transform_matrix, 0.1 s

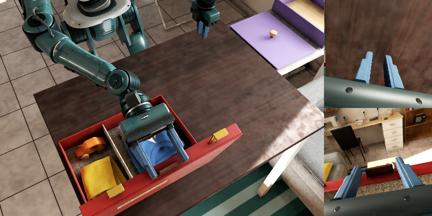R 839 -237 348, 97 -6 -24, -6 -100 1, 65. L 367 247 139, 0 0 -100, 100 -2 0, 22. Base. Camera 1062 -400 924, -49 33 -81, 55 83 0
right matrix: 0.242 -0.060 0.968 0.839 -0.005 -0.998 -0.061 -0.237 0.970 0.010 -0.242 0.348; gripper: 0.065
left matrix: 0.025 1.000 0.001 0.367 1.000 -0.025 0.004 0.247 0.004 0.001 -1.000 0.139; gripper: 0.022
base: 0.000 0.000 0.000

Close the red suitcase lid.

right matrix: 0.242 -0.061 0.969 0.840 -0.005 -0.998 -0.061 -0.238 0.970 0.010 -0.241 0.345; gripper: 0.058
left matrix: 0.025 1.000 0.001 0.366 1.000 -0.025 0.004 0.247 0.004 0.001 -1.000 0.139
